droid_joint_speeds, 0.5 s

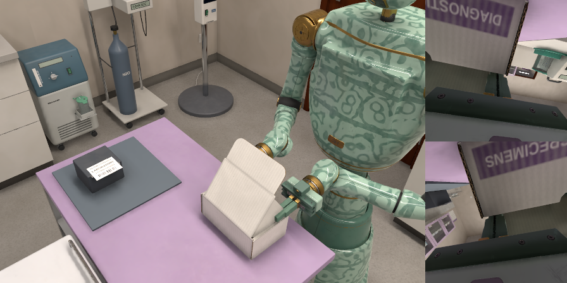R joints 2 10 -34 109 -43 -47 74, 499 -112 105, 99 1 -13, -1 100 0, 2. L joints 28 24 -70 107 -25 -84 109, 492 82 104, 99 1 -14, -1 100 0, 2. Torso joints 430. Base. Camera 1050 523 911, -48 -62 -62, -79 62 -1

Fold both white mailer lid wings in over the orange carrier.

[-0.16, 0.07, -0.01, 0.22, 0.07, -0.05, -0.08, 0.82, 0.00, 0.00, 0.00, -0.01, 0.00, 0.00, 0.00, 1.00, 0.000, 0.000, 0.000, 0.000]
